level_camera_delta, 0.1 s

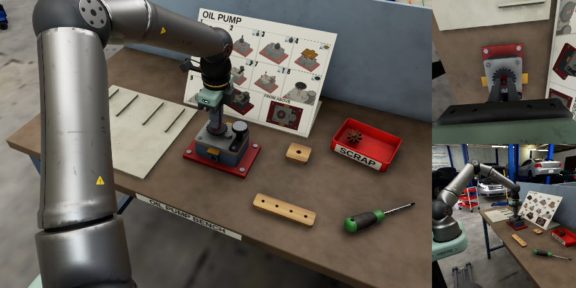R -7 625 719, 0 100 0, 43 0 90, 13. Camera 741, -1 70 71, 100 1 0

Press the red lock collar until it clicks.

R500500500500500500500
